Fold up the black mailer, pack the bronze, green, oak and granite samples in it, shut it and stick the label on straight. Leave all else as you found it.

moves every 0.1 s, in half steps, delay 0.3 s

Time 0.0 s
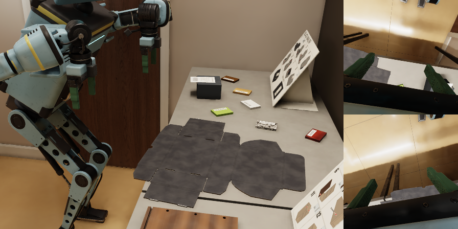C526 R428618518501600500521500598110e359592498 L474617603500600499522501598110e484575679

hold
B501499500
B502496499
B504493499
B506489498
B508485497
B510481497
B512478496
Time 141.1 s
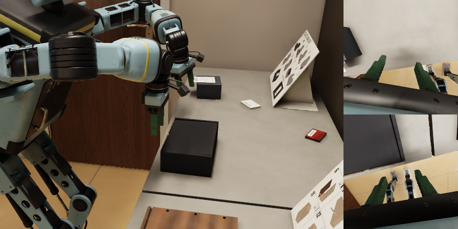C526 R487632497500600500480500402060e445558435 L514640604525596509439523424063e464569664

L503510616523552466500
L503510616525552466500e348550545
L502508612523552466500e356544525
L500508604522548469500
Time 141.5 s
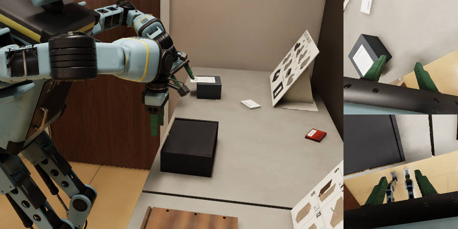C526 R487632497500600500480500402060e444558435 L515642629553584510426552458063e438578682

L500504566514530479500
L499502523507512492500
hold
R500502500
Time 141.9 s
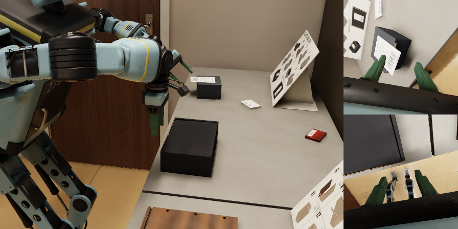C526 R487632497500600500480500402060e444558435 L515644654574567499433574497063e408587689

hold
hold
L521500502
L541500501500498500500
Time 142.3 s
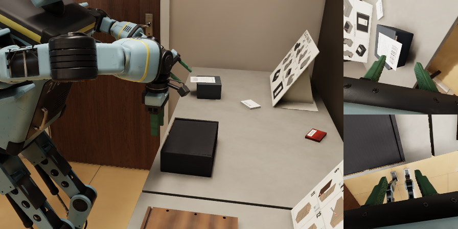C526 R487632497500600500480500402060e445558435 L515644656576564497436576503063e405587689

L549500500
L543500501
L525500501
hold
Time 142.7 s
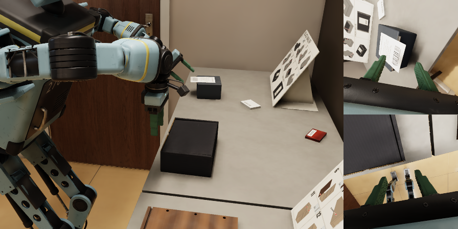C526 R487632497500600500480500402060e445558435 L519644657576564497436576502063e410586689

L500500500
L500500500500500500460
L500500500500500500460
L500500500500500500460
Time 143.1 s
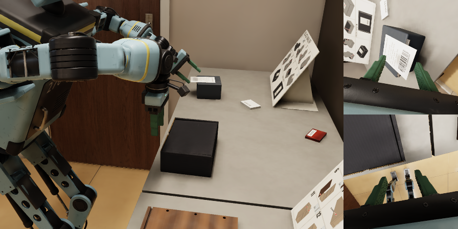C526 R487632497500600500480500402060e445558435 L525644657576565498436576502063e416585688

L502498500500500498460
L508494500500500498472
L506502501
hold
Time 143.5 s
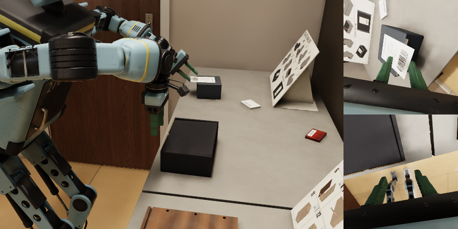C526 R487632497500600500480500402060e445558435 L524644657576565498435576502028e415585688

hold
hold
hold
R540500475499500496475 L494492501
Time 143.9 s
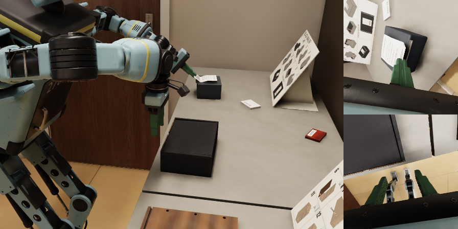C526 R487632497500600500480500402060e445558435 L526642656577563497437577502000e416585688

R577502450498500492460 L494472501
R589504440498498490460 L500456498500500502500
R591504437497498488462 L502450498
R591504439497498486500 L503426493e490508500
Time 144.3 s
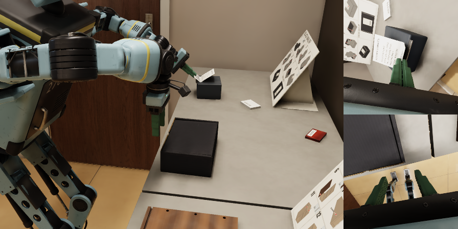C526 R490632495501600500480500402053e445559435 L525642657577564497436577502000e415585688

R586504442497498484500 L500404482e496504501
R553502464 L496422446502504500500e516494499
L494460407502506500500e540488495
L496484386502504498500
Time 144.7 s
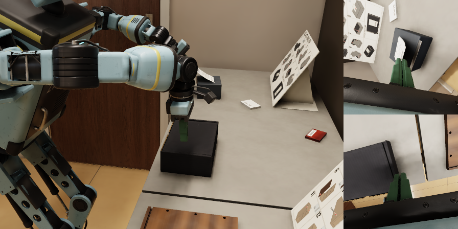C526 R510633482509600498481500402000e446563435 L525630656577564498436577502000e413585689

L494494380501504496500
L494500380500504498500
L495504382500504498500
L495504382
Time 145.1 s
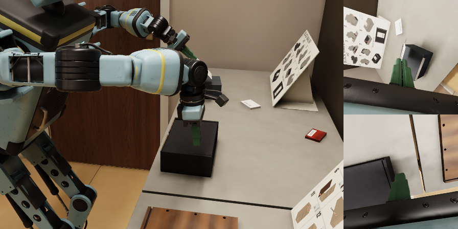C526 R516633477513599498481500402000e447564436 L524618639577564496436577505000e420583688

L492506381498502498500e605472448
L492504381e609470435
L491502383498500498500e606474424
L490504381498502498500e602480412
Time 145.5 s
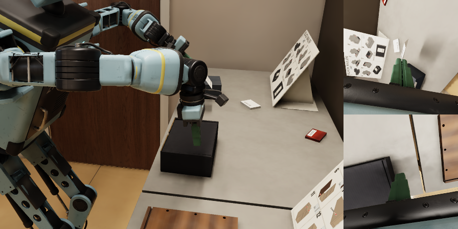C526 R517633477513599497481500402000e447564436 L523619613578562494438578506000e440578682

L491502383e595484399
L487504384500502498500e587490391
L487502382e578494387
L487500382498504498500e563496386
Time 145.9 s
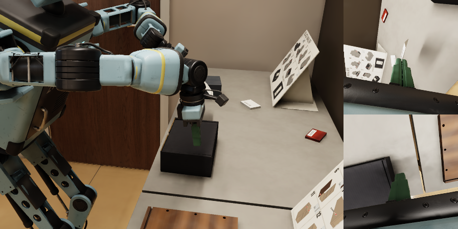C526 R517633477513599497481500402000e447564436 L521619586579561492439579505000e463572665

R500500500 L485502383500504498500e552500384
L485504385499504496500e542500382
L485508383499506496500
L485512383500506498500
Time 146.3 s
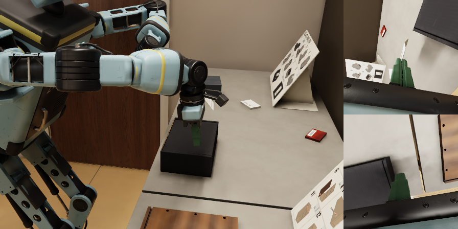C526 R517633477513599497481500402000e447564436 L518620560579561491440580506000e480571641

L485510383500506498500
L485518383501506496500
L489518392501506496500
L493512432500506498500
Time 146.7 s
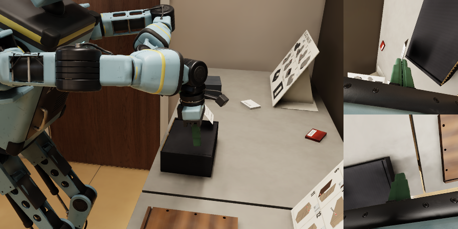C526 R517633477513599497481500402000e447564436 L515622535580559488441581508000e488572615

hold
hold
hold
L500500500
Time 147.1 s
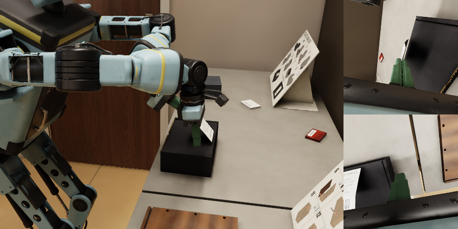C526 R517633477513599498481500402000e447564436 L512625513580558485443582510000e488576594

hold
hold
L502500500
hold
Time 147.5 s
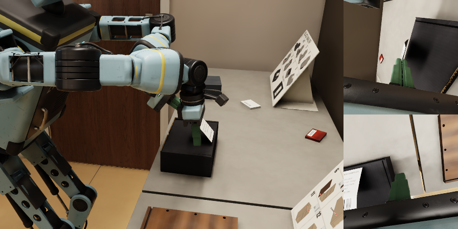C526 R517633477513599497481500402000e447564436 L512625513580557484444582511000e488576594

hold
hold
L490512502e498500492
L479526505
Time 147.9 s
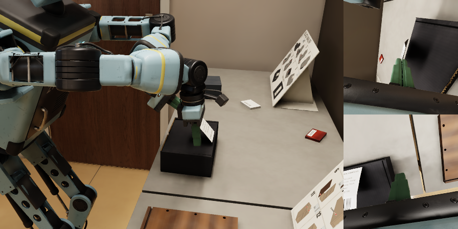C526 R517633477513599497481500402000e447564436 L513625513580557484444582511000e488576594

L472532504
R501502506 L470534504
R509508539 L473538506
R517514576e532502552 L477542505
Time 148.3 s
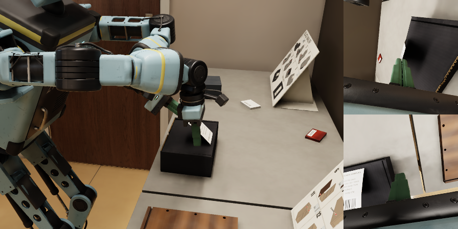C526 R517633477513599497481500402000e447564436 L510629514580557484444582511000e488577594

R521516594e540506569 L485538505
R521516594e536508572 L489536505
R519518594 L494528499
R517524588500500498500 L496522499
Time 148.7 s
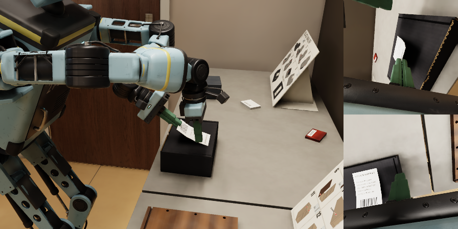C526 R519635488513599498482500402000e451565442 L504637515580557484444582511000e488582592

R515532566 L500508500
R509544541 L500502500
R504546518
R501538506
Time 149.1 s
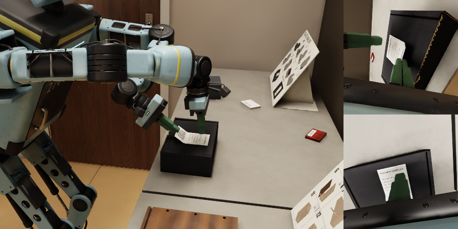C526 R523640508514599497482500402000e458568458 L503642515580557485444582510000e487586591

R500522500
L500500500500500500516
L500498500
L500494500
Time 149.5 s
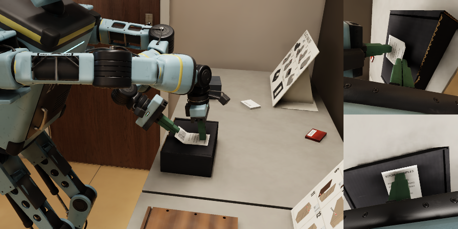C526 R524647512514599497481500402000e460573464 L503643515580557485444582510000e487586591

L498490500
L494490501
L480480504e499466486
L465472508e498450480
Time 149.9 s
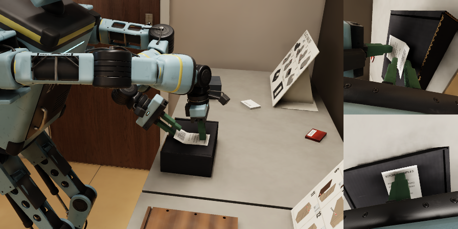C526 R524647512514599497481500402000e460573464 L503642515581557485444582510016e487586591

L453464508e495442477
L453466508e490440472
L473478506e491458479
hold
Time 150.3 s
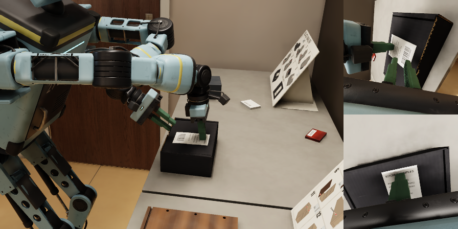C526 R524647512514599497481500402000e460573464 L496636516581557484444582511016e487577587

L500502502
hold
L503498505500500500509
R494500501 L505494532
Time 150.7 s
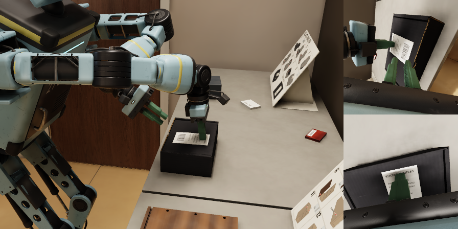C526 R524647512514599497481500402000e460573464 L492633517580557485444582511016e486571585

R486488503 L507488560500498500516
R462486506 L514486573
R442494508 L520486571500500500507
R457512507 L525486568
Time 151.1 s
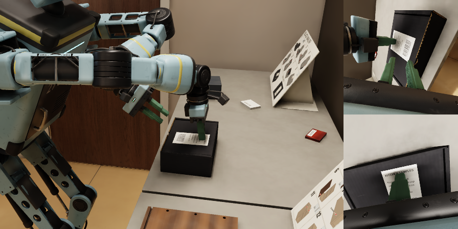C526 R523647512514599497481500402000e460573463 L492632522580557485444582511032e486571588

R486524503 L531484567500500500507
R498522500 L535486568e492474586
R500510500 L537486566500500500506
R496498501 L537488566
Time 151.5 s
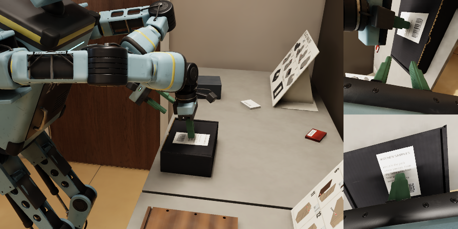C526 R514647513515599497482500402000e459570459 L497629537581557485444582510046e488567604

R486486503 L539486565500500502507
R462482506e494474489 L536484564
R443494510e490474484 L532484561
R459512507 L521492538
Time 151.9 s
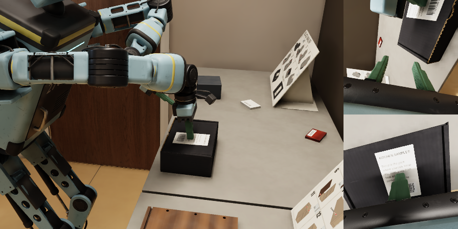C526 R513648513514599497482500402000e459570458 L505626552581557485444582510059e485562624

R486526503500500502500
R500522498
hold
hold
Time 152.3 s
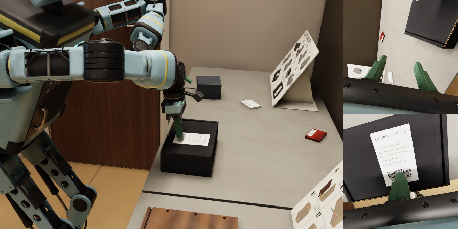C526 R505647515514599497482500402000e457566456 L510623562580557484443582511060e479560640

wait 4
L502500502
hold
L502500500
hold
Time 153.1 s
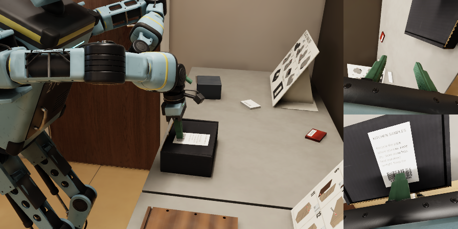C526 R505648515514599498481500402000e457568456 L510623562580558485443582510060e479560640

R499486496500500500510
R500446490500500500506
R502414473500500500513
R499418447
R496436425500500500532
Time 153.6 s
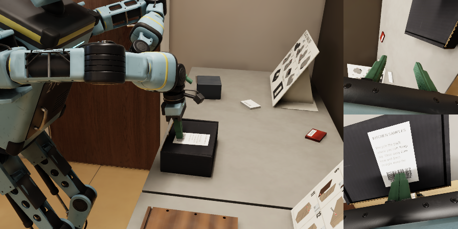C526 R505647515514599498481500402006e457567455 L511623562580558485443582510060e479560640

R497446411
R496452409500500502526e456474440
R496454409
R495464429
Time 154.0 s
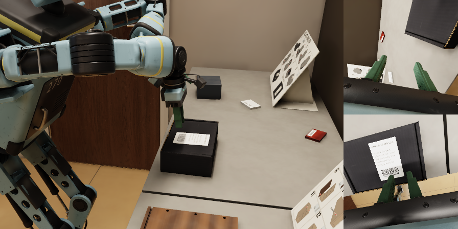C526 R505631504514599498482500402033e451559446 L511623562580557485443582510060e479560640

R499484466
R501498494
hold
hold
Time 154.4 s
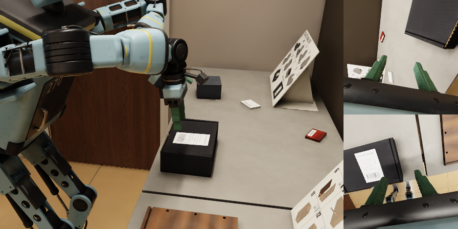C526 R504621486514599498482501402059e442554433 L511623562580557485443582511060e479560640

hold
hold
hold
hold
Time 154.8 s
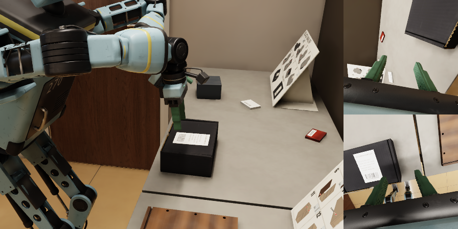C526 R504621485514599498482500402059e442554433 L511623562580558485443582510060e479560640

hold
hold
hold
hold
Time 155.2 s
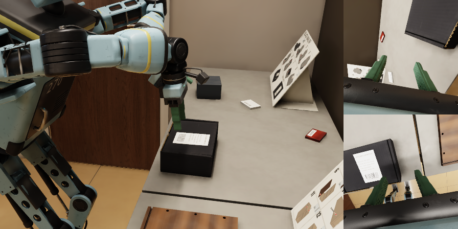C526 R504621485514599498482500402059e442554433 L511623562580558485443582510060e479560640

hold
hold
hold
hold
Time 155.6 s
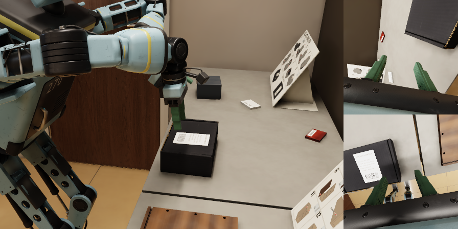C526 R504621485514599498482500402059e442554433 L511623562580558485443582510060e479560640

done
